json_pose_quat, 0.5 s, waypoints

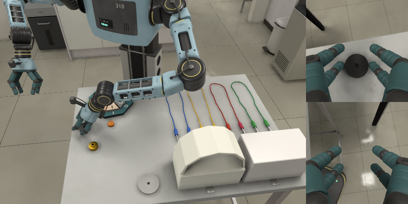R 441 -268 110, 53 21 -83, 36 -93 0, 52, tips 19 -34 131, 19 34 131, -19 34 131, -19 -34 131. L 458 -16 26, 18 -56 -81, -95 -30 0, 42, tips 19 29 131, 19 -29 131, -19 -33 131, -19 31 131. Base. Camera 926 498 786, -65 -27 -71, -37 93 -1
{"right": {"position": [0.441, -0.268, 0.110], "rotation": [0.056, -0.940, -0.174, -0.290], "gripper": 0.052, "thumb": [0.019, -0.034, 0.131], "index": [0.019, 0.034, 0.131], "middle": [-0.019, 0.034, 0.131], "ring": [-0.019, -0.034, 0.131]}, "left": {"position": [0.458, -0.016, 0.026], "rotation": [0.181, 0.768, -0.561, 0.249], "gripper": 0.042, "thumb": [0.019, 0.029, 0.131], "index": [0.019, -0.029, 0.131], "middle": [-0.019, -0.033, 0.131], "ring": [-0.019, 0.031, 0.131]}, "base": [0.000, 0.000, 0.000]}

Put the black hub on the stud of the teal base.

{"right": {"rotation": [0.055, -0.938, -0.177, -0.293], "index": [0.019, 0.035, 0.131], "middle": [-0.019, 0.033, 0.131]}, "left": {"position": [0.458, -0.016, 0.045], "rotation": [0.182, 0.769, -0.561, 0.248], "gripper": 0.041, "index": [0.019, -0.028, 0.131], "middle": [-0.019, -0.028, 0.131], "ring": [-0.019, 0.028, 0.132]}}
